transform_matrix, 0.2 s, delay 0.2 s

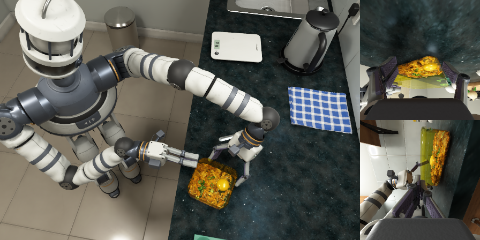R 454 206 963, 74 67 0, 0 0 -100, 0. L 533 282 935, 4 -53 -85, 100 6 1, 103. Camera 693 -20 1766, -42 30 -86, 58 81 0
right matrix: 0.674 0.002 0.739 0.454 -0.739 0.002 0.674 0.206 0.000 -1.000 0.003 0.963; gripper: 0.000
left matrix: -0.044 0.998 0.040 0.533 0.847 0.059 -0.528 0.282 -0.529 0.011 -0.848 0.935; gripper: 0.103

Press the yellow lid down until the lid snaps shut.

right matrix: 0.673 0.001 0.740 0.460 -0.740 -0.001 0.673 0.209 0.001 -1.000 0.000 0.961
left matrix: -0.016 1.000 0.019 0.529 0.838 0.024 -0.546 0.278 -0.546 0.007 -0.838 0.935; gripper: 0.113
